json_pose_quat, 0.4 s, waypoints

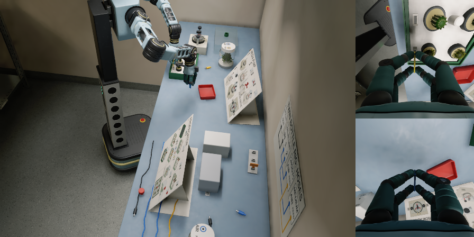R 321 -399 165, 7 -6 -100, 71 71 1, 0, tips 19 -7 131, 19 8 131, -19 7 131, -19 -8 131. L 330 -90 109, -8 -15 -98, 87 -49 0, 0, tips 19 8 131, 19 -8 131, -19 -8 131, -19 7 131. Base. Camera -333 -1799 1425, 27 65 -71, 93 -36 2
{"right": {"position": [0.321, -0.399, 0.165], "rotation": [0.041, 0.382, 0.923, -0.014], "gripper": 0.000, "thumb": [0.019, -0.007, 0.131], "index": [0.019, 0.008, 0.131], "middle": [-0.019, 0.007, 0.131], "ring": [-0.019, -0.008, 0.131]}, "left": {"position": [0.330, -0.090, 0.109], "rotation": [0.045, 0.859, 0.504, -0.076], "gripper": 0.000, "thumb": [0.019, 0.008, 0.131], "index": [0.019, -0.008, 0.131], "middle": [-0.019, -0.008, 0.131], "ring": [-0.019, 0.007, 0.131]}, "base": [0.000, 0.000, 0.000]}

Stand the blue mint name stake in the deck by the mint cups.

{"right": {"rotation": [0.040, 0.382, 0.923, -0.013], "thumb": [0.019, -0.002, 0.129], "index": [0.019, 0.001, 0.128], "middle": [-0.019, 0.001, 0.128], "ring": [-0.019, -0.002, 0.128]}, "left": {"position": [0.330, -0.092, 0.089], "rotation": [0.042, 0.855, 0.512, -0.070], "thumb": [0.019, 0.003, 0.130], "index": [0.019, -0.001, 0.128], "middle": [-0.019, -0.002, 0.128], "ring": [-0.019, 0.001, 0.128]}}
